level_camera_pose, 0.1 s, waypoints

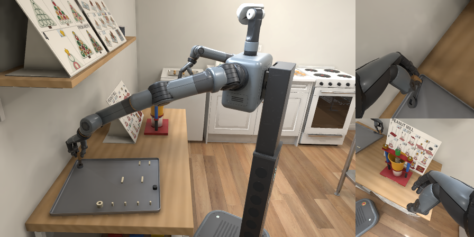R 78 467 1708, 21 94 -27, -98 21 -4, 40, tips 17 18 124, 26 75 125, 6 75 124, -15 75 121. L -467 681 1094, -1 100 0, 93 1 -36, 12, tips 17 -30 123, 24 -58 125, 6 -58 124, -13 -41 61. Base. Camera 739, 1 40 92, 100 -3 0
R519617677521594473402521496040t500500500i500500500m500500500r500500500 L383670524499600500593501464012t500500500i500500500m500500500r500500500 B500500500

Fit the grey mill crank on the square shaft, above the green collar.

R519616677521594473402521496039 L383666524499600500593501463000t502482494i499510497m500509496r500500498
